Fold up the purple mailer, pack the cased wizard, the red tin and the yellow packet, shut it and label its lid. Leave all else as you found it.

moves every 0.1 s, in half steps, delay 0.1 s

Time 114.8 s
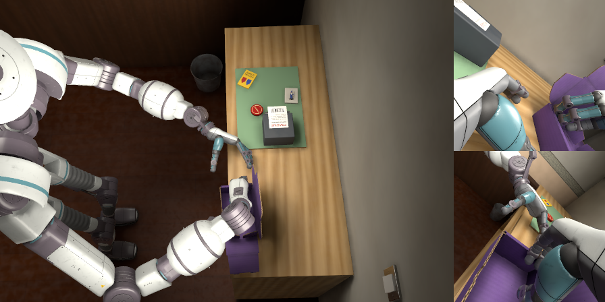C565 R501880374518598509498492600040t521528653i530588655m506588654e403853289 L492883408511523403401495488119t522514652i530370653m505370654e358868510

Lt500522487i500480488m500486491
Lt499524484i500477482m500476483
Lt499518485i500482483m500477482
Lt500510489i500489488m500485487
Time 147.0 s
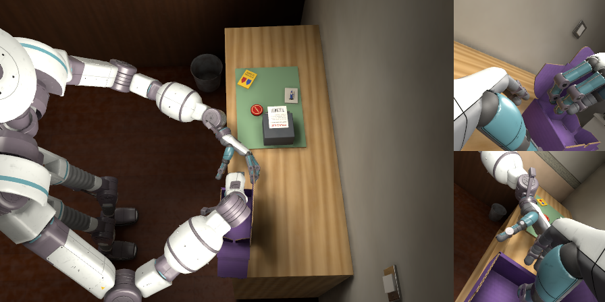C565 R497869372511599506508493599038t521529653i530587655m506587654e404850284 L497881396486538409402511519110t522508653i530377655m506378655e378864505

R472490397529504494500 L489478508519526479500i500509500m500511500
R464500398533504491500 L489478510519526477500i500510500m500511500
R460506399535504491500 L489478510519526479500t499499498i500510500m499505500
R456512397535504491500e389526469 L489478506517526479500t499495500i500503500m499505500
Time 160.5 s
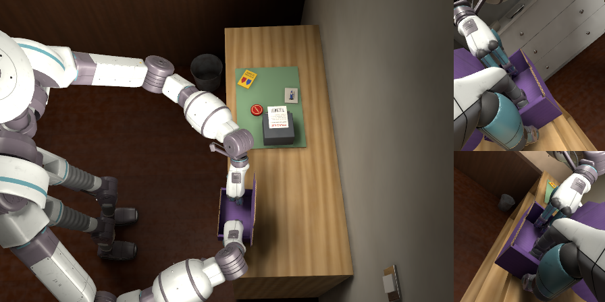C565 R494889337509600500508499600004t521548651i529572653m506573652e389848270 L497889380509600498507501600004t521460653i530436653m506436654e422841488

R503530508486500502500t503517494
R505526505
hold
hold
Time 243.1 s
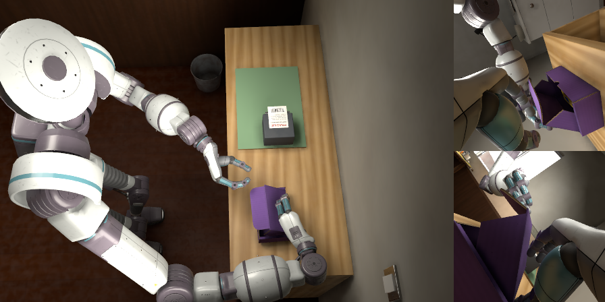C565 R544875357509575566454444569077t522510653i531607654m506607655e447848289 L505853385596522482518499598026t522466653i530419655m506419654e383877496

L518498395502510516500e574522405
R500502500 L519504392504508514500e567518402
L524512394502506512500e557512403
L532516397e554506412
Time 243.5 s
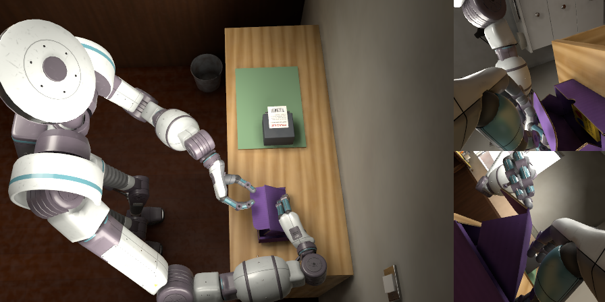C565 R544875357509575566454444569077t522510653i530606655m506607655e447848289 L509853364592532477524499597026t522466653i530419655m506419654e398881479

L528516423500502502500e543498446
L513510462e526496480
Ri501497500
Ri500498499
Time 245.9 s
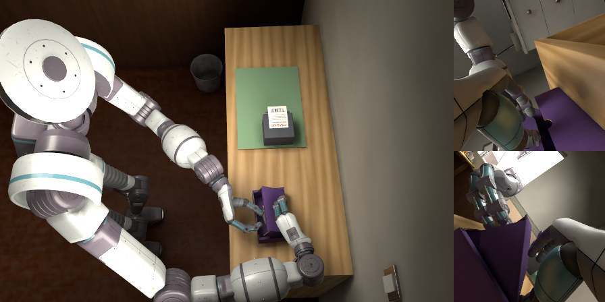C565 R541875356509576564452447570077t521510653i529608654m506607655e445848286 L515872351594523475526500597025t522465653i530419655m506419654e401882474

R492506501486488490500 L490506499
R494504503484488488500i502497501 L490500499500500498500
R492502503482488488500i503497501 L490500499
R492500503482488486500t500499500 L490498499t498502501
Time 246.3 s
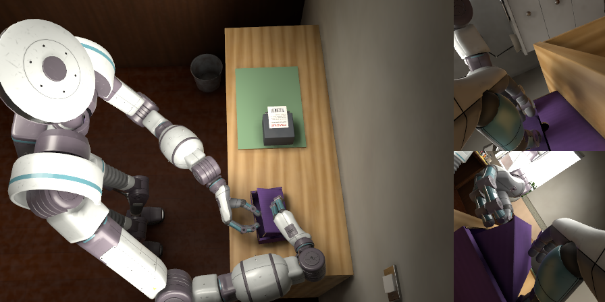C565 R540875356510580559443456570078t521510653i528609654m506607655e447846285 L513873351594522475526500597026t523466653i530419655m506419654e398882474

R490502503482488484500 L480486515500500502500
R490502503479488483500i504497501m500501500 L461464538t497503501i500499500m500499500e463502523
R488502502479488481500t500499500 L458452560499498506500t497504500i500498500m500498500e461496542
R488500502477488481500 L470450575498498512500e479488555
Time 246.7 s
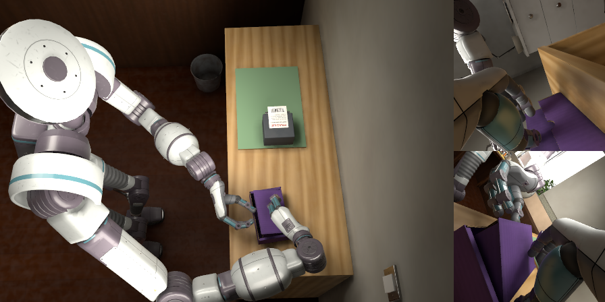C565 R539875356514586550435470570078t521509653i529609655m506607655e447844283 L507869356594524475526500597027t522466654i530419655m506419654e394883476

R494498501484490484500 L494454586496498517500t500501499e505478568
R500502500i502497500 L515460593495498521500t501498500e523470576
Ri502498499 L530464599495498525500t501498500e536464582
Ri501498499 L536464602496498527500t501500500i500499500m500499500e542456585
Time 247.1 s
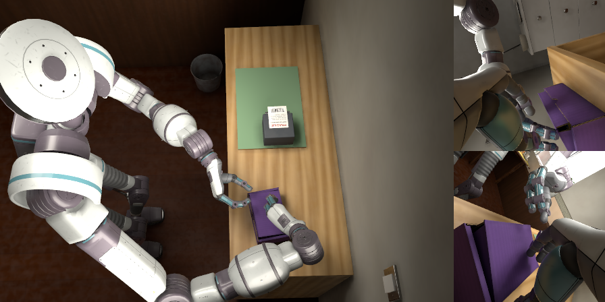C565 R537874357519588543429482568079t521508653i531608655m506607655e447842281 L506861373591534475524506597030t521468653i530417655m506417654e393879489

R500504498 L539468604496498527500t500502500i500498500m500498500e540450587
R500502498498500498500 L539474606494498527500e536444588
Ri500498500 L539482608494496527500e528442587
L541488607496496527500e523440582
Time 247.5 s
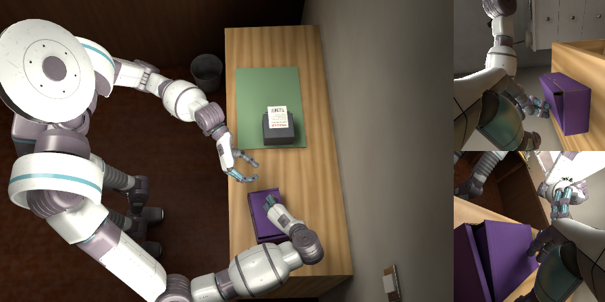C565 R537874356519588543429482568079t521508653i531608654m506607655e447842281 L512855394583550475521514597033t521469653i530415655m506415654e401869506

L541492607496498527500e519440576
Ri500498501 L541494607496498527500e516440571
L539498608494496529500e511444563
Ri500498501 L539496608496496527500e511448553
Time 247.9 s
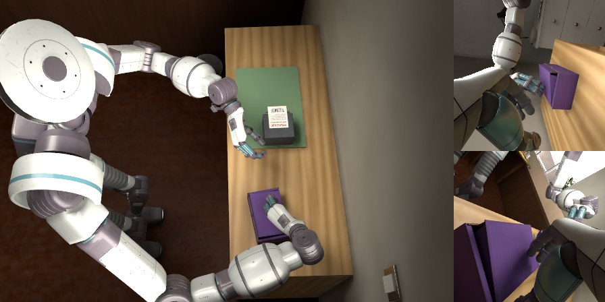C565 R537874356519588543429482568078t521508653i531607655m506607655e447842281 L520854416573564474516521596033t521469653i530415655m506415654e404857522

Ri499499500 L541498607496498527500e512452545
L541498607496498527500e513458537
L541498607494498527500
L539502606496496529500
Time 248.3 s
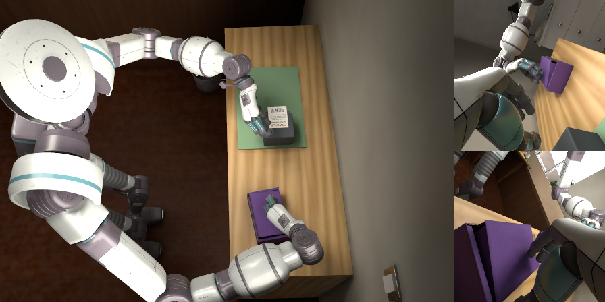C565 R537874356519588543429482568078t521508653i530607655m506607655e447842281 L527854438560575472510528596033t521469653i530415655m506415654e407847532

L541504607496496527500t500501500i500499500m500499500
L541510605496496527500
Ri501500500 L541516605496498527500
L539520604496498527500
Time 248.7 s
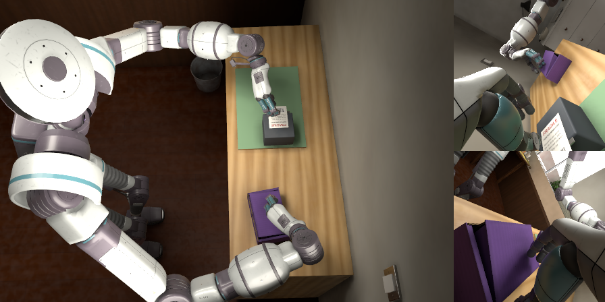C565 R537874356519588543429482568078t521508653i529607655m506607655e447842281 L534856460545584470502533594035t521470653i530414655m506414654e410841536

Ri501501500 L529516579497498521500
L515510538
L503504508503498504500
hold
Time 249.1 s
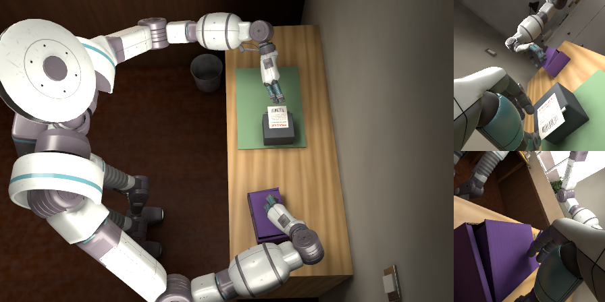C565 R538874356519588543429482568078t521508653i530607655m506607655e447842281 L539858473535588468498535594035t521470653i530414655m506414654e416838536

hold
L500500498
hold
L502500498
Ri500501500
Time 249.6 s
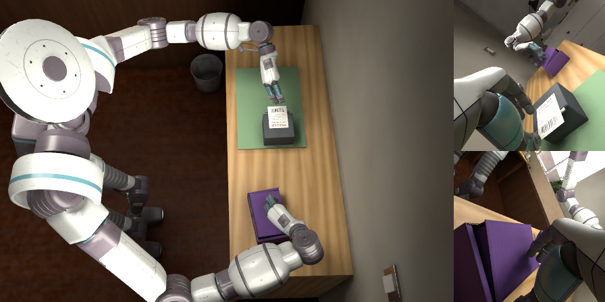C565 R537874356519588543429482568078t521508653i530607655m506607655e447842281 L539858473535588469497534594035t521470653i530414655m506414654e416837536

L500502498
hold
hold
hold
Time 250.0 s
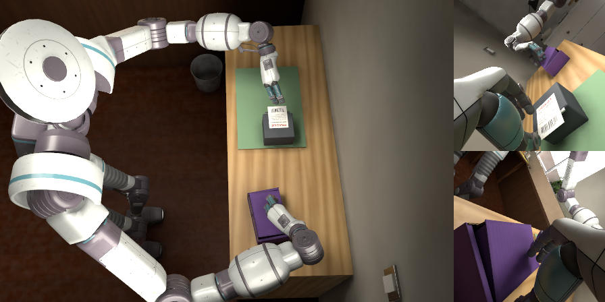C565 R537874356519588543429482568078t521508653i530607655m506607655e447842281 L539859472535588469497534594035t521470653i530414655m506414654e416837536

R500502502498500498500t500498500i501503500m500502500
R496502503491496491500
R492502503483492482500t500498500i501504500m500502500
R491502505481492478500i501504500
R491504505483494478500t500499500m500501500
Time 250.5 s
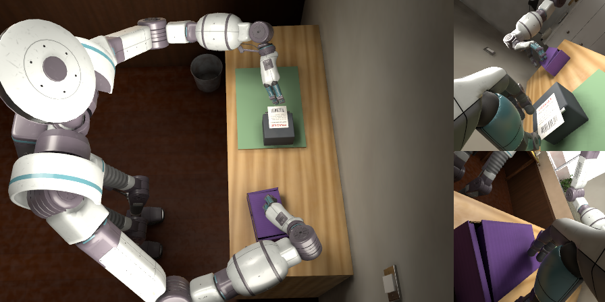C565 R537874356525589537426493567082t521507653i529610655m506609655e447841280 L539859472535588469497534594035t521470653i530414655m506414654e416837536

R492508503485496480500
R494510501488498484500
R496510501490500489500i502502500
hold
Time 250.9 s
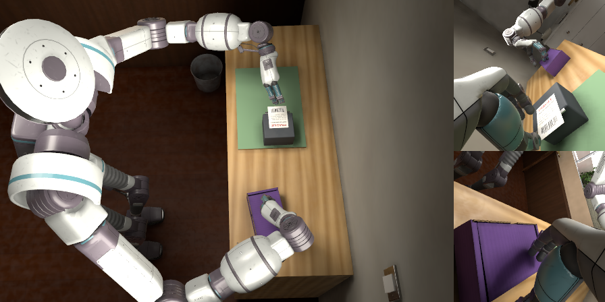C565 R536874357535589530425508565084t521506653i528611654m506610654e445840277 L538858472535588469497534594035t521470653i530414655m506414654e416837536

R502502500500500500500i504502500
Ri504502500
Ri504502500
hold
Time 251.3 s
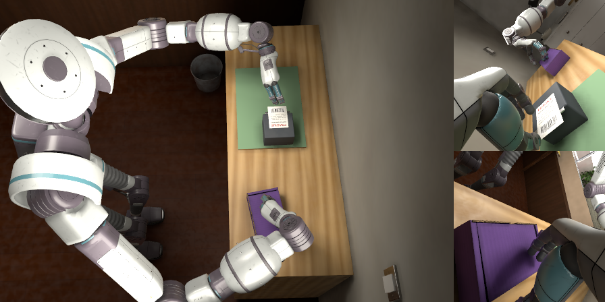C565 R536874357535589530425507566084t521506653i530612654m506610654e444841276 L539859472535588469497534594035t521470653i530414655m506414654e416838536

Ri503500501
hold
Rt500499500i502500500 Lt500499500
R500492482500498498500t500503500i500496500m500496500 L500512500490500499500i500501500m500501500
